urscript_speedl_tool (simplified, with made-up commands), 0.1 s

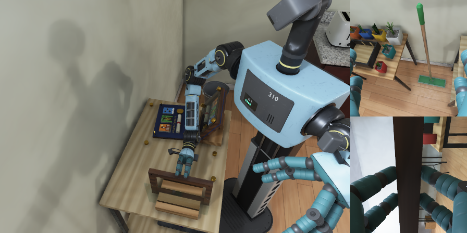R 8 894 484, -25 1 -97, 0 100 1, 19, tips 19 -17 130, 19 18 130, -19 18 130, -19 -17 130. L 164 383 158, -80 58 -15, -2 24 97, 112, tips 19 66 131, 19 -66 131, -19 -66 131, -19 66 131. Base. Camera 1089, -2 73 68, 100 2 0

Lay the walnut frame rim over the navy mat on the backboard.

right: speedl(in_tool([0.002, -0.099, 0.000, 0.00, 0.00, 0.00]), a=5)
right: rq_move(246)
right: set_thumb([0.000, 0.000, 0.000])
right: set_index([0.000, 0.000, 0.000])
right: set_middle([0.000, 0.000, 0.000])
right: set_ring([0.000, 0.000, 0.000])
left: speedl(in_tool([0.000, 0.000, 0.000, 0.00, 0.00, 0.00]), a=5)
left: rq_move(0)
left: set_thumb([0.000, 0.000, 0.000])
left: set_index([0.000, 0.000, 0.000])
left: set_middle([0.000, 0.000, 0.000])
left: set_ring([0.000, 0.000, 0.000])
set_base([0.000, 0.000, 0.00])
